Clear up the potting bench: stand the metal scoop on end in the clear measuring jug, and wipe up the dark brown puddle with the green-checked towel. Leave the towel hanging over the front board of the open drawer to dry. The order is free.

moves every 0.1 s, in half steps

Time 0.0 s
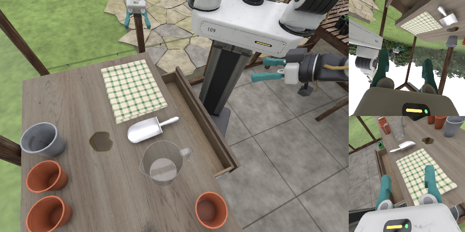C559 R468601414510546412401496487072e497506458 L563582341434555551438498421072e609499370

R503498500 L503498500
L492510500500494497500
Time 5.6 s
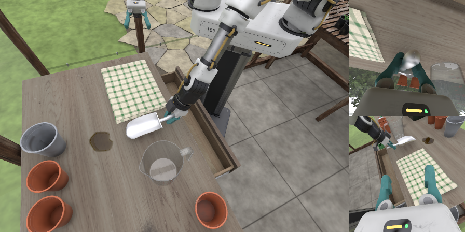C559 R468601414510546412401496487072e497506458 L500644334459590486536502407011e559537373

L503412486483524481500
L502420483480528478500
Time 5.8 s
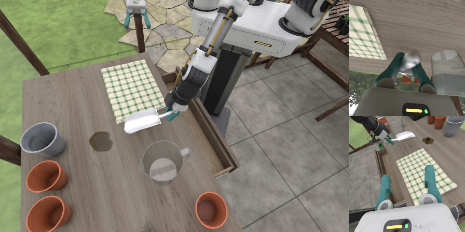C559 R468601414510546412401496487072e497506458 L500635333464592484528494404011e558533381

L502428480480530478500
L502428477480530478500
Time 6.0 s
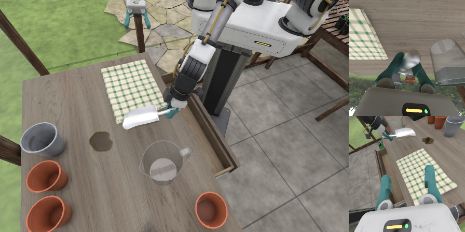C559 R468601414510546412401496487072e497506458 L500629331469593481518486403011e557531385

L504428479480530478500
L502428480480530478500
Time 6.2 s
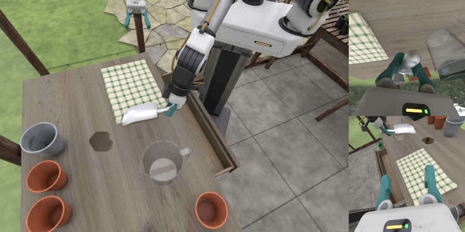C559 R468601414510546412401496487072e497506458 L501622329474594478506479402011e557530389

L502428480481528479500
L502428480480528478500
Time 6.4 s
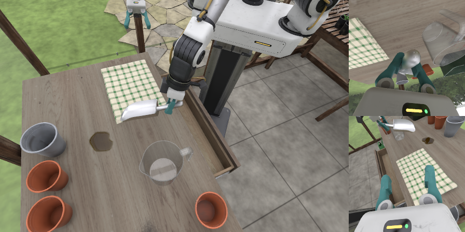C559 R468601414510546412401496487072e497506458 L501615327478594475496473404011e557528391

L502430480481530476500
L502430480481530476500e496500521
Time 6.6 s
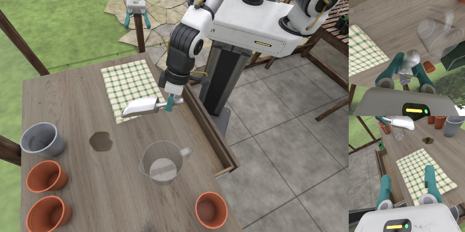C559 R468601414510546412401496487072e497506458 L501609325483594471483468407011e557527393

L502432477481530479500e493506524
L502436477481528479500e493508521
